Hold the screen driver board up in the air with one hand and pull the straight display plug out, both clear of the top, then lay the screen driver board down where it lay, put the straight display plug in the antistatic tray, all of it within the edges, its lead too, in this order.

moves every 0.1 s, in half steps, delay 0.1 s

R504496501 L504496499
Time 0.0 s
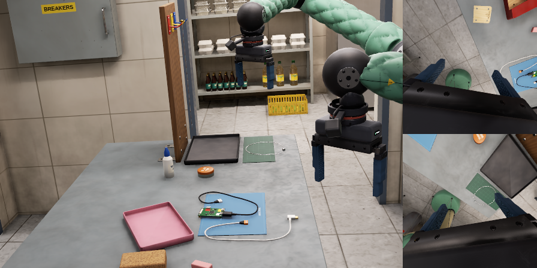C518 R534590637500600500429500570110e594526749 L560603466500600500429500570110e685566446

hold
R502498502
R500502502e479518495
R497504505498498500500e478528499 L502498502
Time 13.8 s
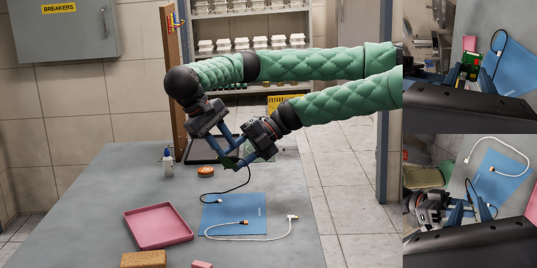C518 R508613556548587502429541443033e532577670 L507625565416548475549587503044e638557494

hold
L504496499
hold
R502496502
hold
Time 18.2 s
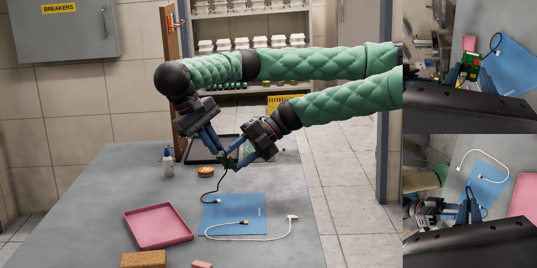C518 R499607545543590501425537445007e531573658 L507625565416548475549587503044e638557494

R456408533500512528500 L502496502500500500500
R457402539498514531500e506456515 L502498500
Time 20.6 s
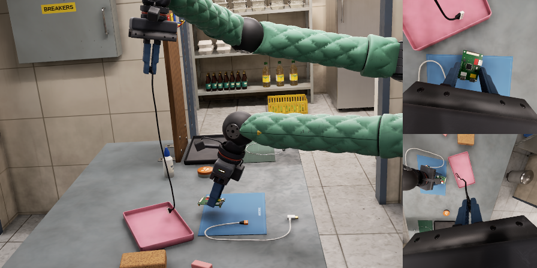C518 R462558555482598490407479471007e535550661 L495648551464593507527503596044e633591499

L502522498
L502514500502500500500
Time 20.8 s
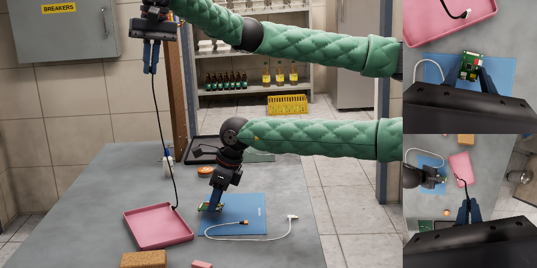C518 R462558555482598490407479471007e535550661 L494651551466594508524501597044e632594500

L504508499
hold
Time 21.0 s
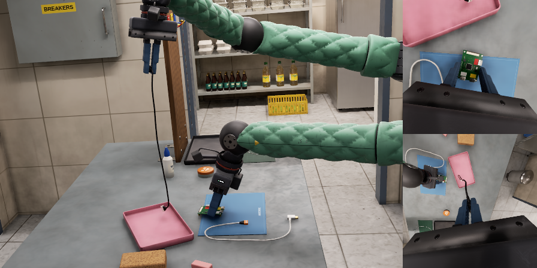C518 R462558555482598490407479471007e535550661 L494653551466594508524500597044e632595501

hold
L502496502500500500517
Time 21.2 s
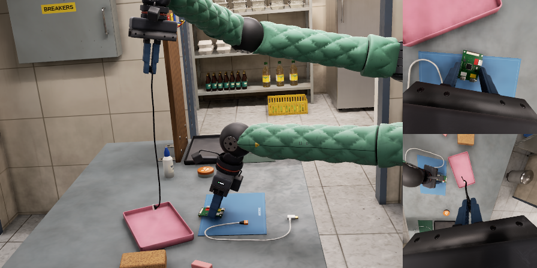C518 R462558555482598490407479471007e535550661 L494654551466594509524500597044e633596500

hold
hold
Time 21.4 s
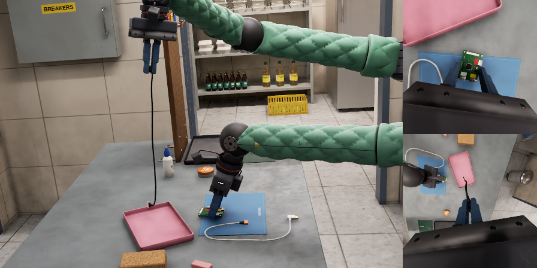C518 R462558555482598490407479471007e535550661 L494654551466594509524500597048e632596501

hold
hold
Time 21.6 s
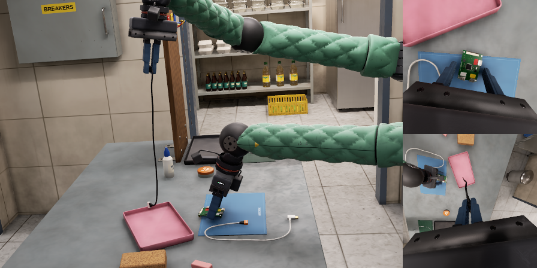C518 R462558555482598490407479471007e535550661 L494654551466594509524500597061e632596501

hold
L504494499
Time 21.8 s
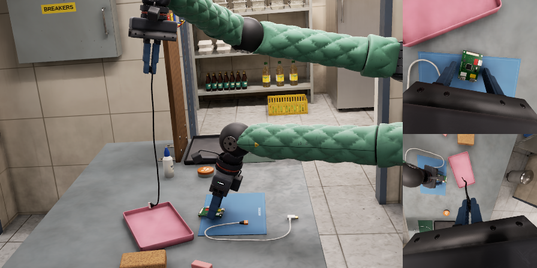C518 R462558555482598490407479471007e535550661 L494654551466594509524500597061e632596501

L504488499
L504478499
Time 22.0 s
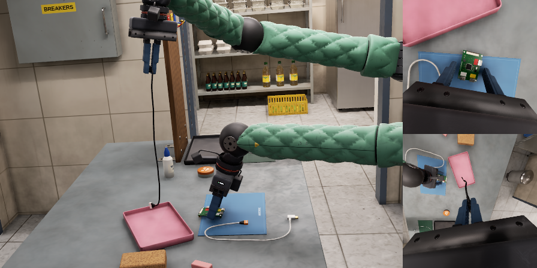C518 R462558555482598490407479471007e535550661 L494654551466594509524500597061e632596501

L504462499
L506444499499500504504e493480509
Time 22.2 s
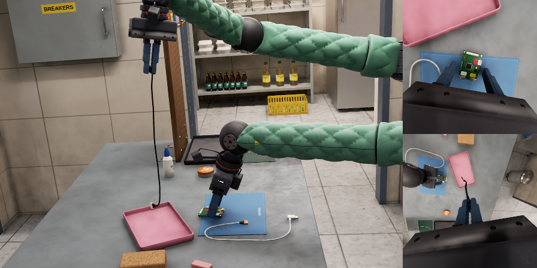C518 R462558555482598490407479471007e535550661 L494652551466594509524500597061e632595500

L512430498499500510500e504474489
L519416493500500516510e512472472
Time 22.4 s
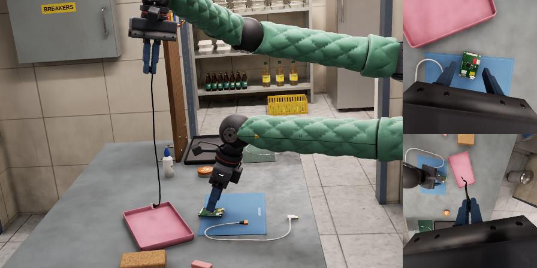C518 R462558555482598490407479471007e535550661 L494647551465593508524500597061e633592499

R506496499 L529406488502500524500e529474449
L534402487500500530506e538478440
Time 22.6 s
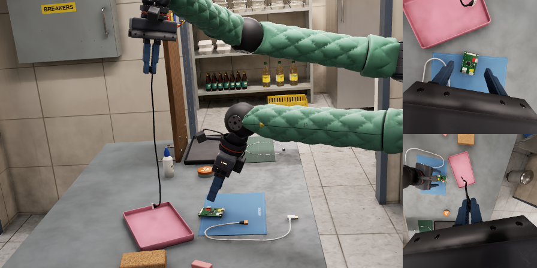C518 R462558555482598490407479471007e535550661 L496638550459591508524502597071e636587494

L538398486501500532500e541476437
L538400486501500532506e542482443
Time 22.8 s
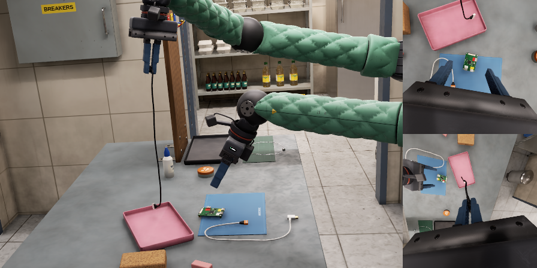C518 R462558555482598490407479471007e535550661 L500627548449586508523505597077e641583485

L536396487501500534500e543482447
L539398488501500534506e541488451
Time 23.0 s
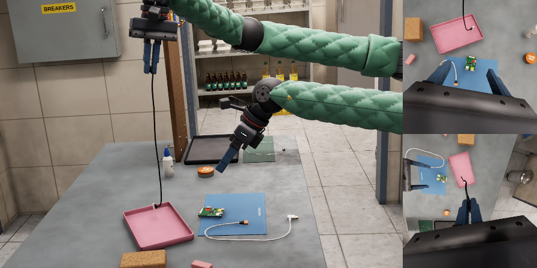C518 R462558555482598490407479471007e535550661 L504616547439579508522507597083e647579478

L536404487501500532500e537490460
L532412487500500528500
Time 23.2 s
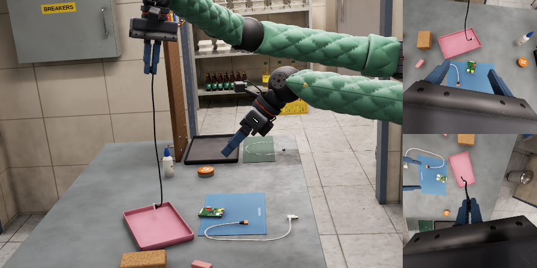C518 R462558555482598490407479471007e535550661 L508606546429570508521510597089e652577471

R502498502 L525440492499502520500
L514458496500502512500
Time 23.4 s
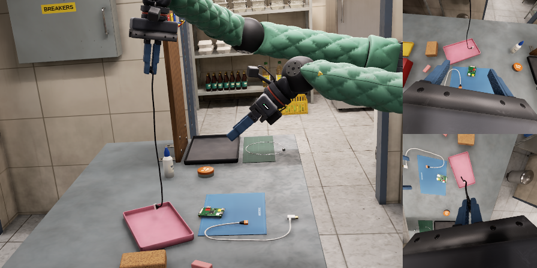C518 R462558555482598490407480471007e535551661 L511596544422562508520513597089e657575467

L508482499501500506500
hold
